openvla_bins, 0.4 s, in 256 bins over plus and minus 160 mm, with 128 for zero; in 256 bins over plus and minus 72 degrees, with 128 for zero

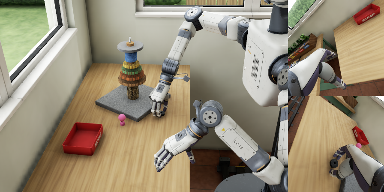R 84 77 1699, 4 86 51, -59 43 -68, 44, tips 15 17 125, 24 76 125, 6 75 125, -10 42 58, -22 41 53. L 105 221 1176, 3 86 51, 99 -8 7, 96, tips 15 12 123, 21 -106 124, 4 -106 125, -13 -107 122, -28 -104 102. Base. Camera 958, -3 -86 -51

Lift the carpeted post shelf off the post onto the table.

127 119 123 128 128 128 118 128 129 128 128 127 128 129 128 128 128 128 130 128 128 130 128 128 128 128 128 128 255 128 128 128 128 128 128 128 128 128 128 128 128 128 128 128 128 128 128
